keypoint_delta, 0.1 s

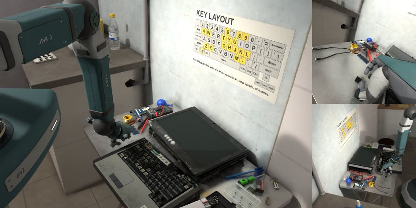R -151 681 835, -21 95 22, 67 -2 74, 15, tips 17 26 107, 17 68 108, 6 43 74. Base. Camera 695, 0 51 86, 100 0 0

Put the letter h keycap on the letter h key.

R496513504503500504497500497t500500500i500500500m500500499 B500500500
